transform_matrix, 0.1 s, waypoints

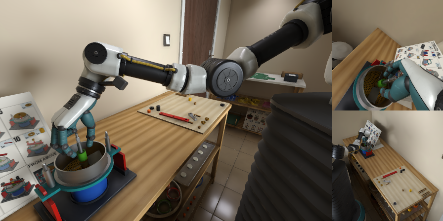R 673 -96 163, -1 -1 -100, 71 71 -1, 31, tips 15 24 124, 24 70 125, 7 70 125, -10 42 62, -22 39 57. Base. Camera 492 265 425, -11 -90 -41, -99 11 2
matrix: -0.708 0.707 -0.005 0.673 0.707 0.708 -0.009 -0.096 -0.003 -0.011 -1.000 0.163; gripper: 0.031; thumb: 0.015 0.024 0.124; index: 0.024 0.070 0.125; middle: 0.007 0.070 0.125; ring: -0.010 0.042 0.062; little: -0.022 0.039 0.057
base: 0.000 0.000 0.000

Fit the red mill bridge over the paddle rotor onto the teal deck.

matrix: -0.704 0.710 0.002 0.673 0.710 0.704 -0.006 -0.096 -0.006 -0.003 -1.000 0.208; gripper: 0.030; thumb: 0.015 0.024 0.125; index: 0.023 0.069 0.125; ring: -0.010 0.041 0.065; little: -0.022 0.039 0.059
